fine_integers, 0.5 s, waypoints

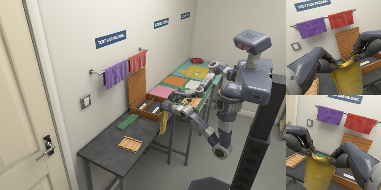R 508 -27 1050, 46 47 -76, 85 2 52, 0, tips 16 39 126, 23 53 126, 5 53 126, -13 47 121, -27 49 109. L 505 65 1051, 48 -44 -76, -85 -2 -53, 0, tips 14 -39 126, 21 -52 126, 4 -51 126, -12 -47 121, -28 -49 110. Base. Camera 14 1210 1831, 45 -75 -48, -86 -52 1
50761,-2693,104997,18786,22112,10725,0,1604,3918,12585,2262,5254,12636,468,5313,12632,-1284,4724,12113,-2750,4915,10897,50545,6518,105054,-19190,21528,-10646,0,1440,-3915,12564,2077,-5198,12611,407,-5089,12590,-1214,-4696,12112,-2770,-4888,10956,0,0,0

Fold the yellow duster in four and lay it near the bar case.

51949,-3010,101394,19266,22214,10429,19,1755,6451,11587,1985,3749,12109,486,4585,12276,-1284,4718,12114,-2705,4942,10870,51817,6222,101452,-19488,21842,-10361,0,1761,-6445,11560,1966,-3838,12091,458,-4406,12218,-1214,-4691,12113,-2774,-4882,10956,1,13,1
